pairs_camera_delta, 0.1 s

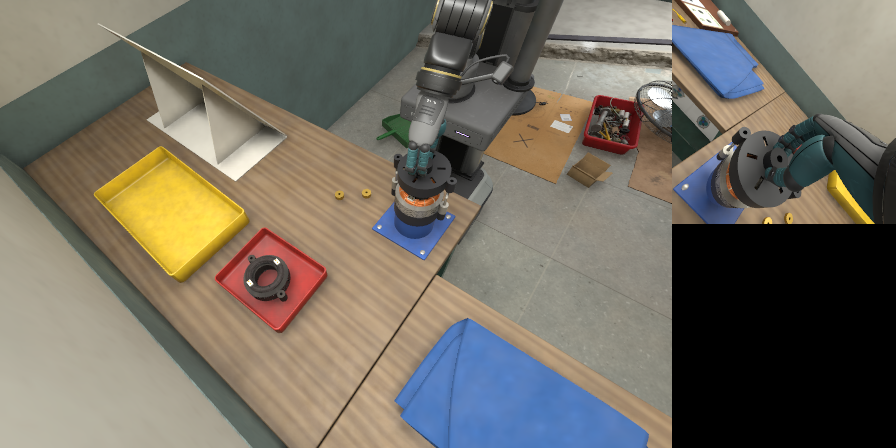R 148 -101 556, 14 53 84, -55 75 -38, 20, tips 13 20 104, 20 53 105, 5 52 105. Base. Camera 1420, -10 -53 -84

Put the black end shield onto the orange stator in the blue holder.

position x=+1 y=+3 z=+6 grip=-15 thumb thumb_x=+2 thumb_y=+21 thumb_z=-6 index index_x=-2 index_y=-11 index_z=-4 middle middle_x=+0 middle_y=-8 middle_z=-3 | base forward=+0 left=+0 turn_left=+0.0
